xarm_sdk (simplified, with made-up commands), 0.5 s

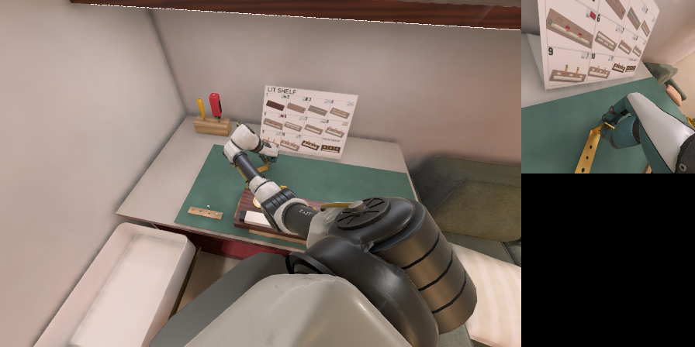R 487 -429 61, 0 0 -100, -26 -97 0, 0, tips 15 39 124, 25 51 126, 5 52 125, -10 40 61, -21 39 55. Base. Head -38 52. Camera 54 -50 711, 48 -38 -79, -61 -79 0
arm.set_servo_cartesian([487.5, -428.9, 60.7, 179.9, -0.1, -14.9])
arm.set_gripper_position(0)
arm.move_thumb(15.0, 39.3, 123.8)
arm.move_index(24.7, 51.2, 125.6)
arm.move_middle(5.4, 52.5, 124.9)
arm.move_ring(-9.6, 39.7, 61.4)
arm.move_little(-20.7, 39.5, 55.2)
base.move(0.0, 0.0, 0.0)
head.move(-37.9, 51.9)

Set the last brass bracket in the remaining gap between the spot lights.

arm.set_servo_cartesian([485.7, -431.4, 78.0, 180.0, 0.3, -12.9])
arm.move_thumb(18.0, 60.4, 114.6)
arm.move_index(20.9, 39.3, 120.7)
arm.move_middle(5.2, 42.9, 119.6)
arm.move_ring(-9.5, 40.2, 57.3)
arm.move_little(-20.7, 39.7, 52.8)
base.move(0.0, 0.1, 0.0)
head.move(-37.8, 52.0)
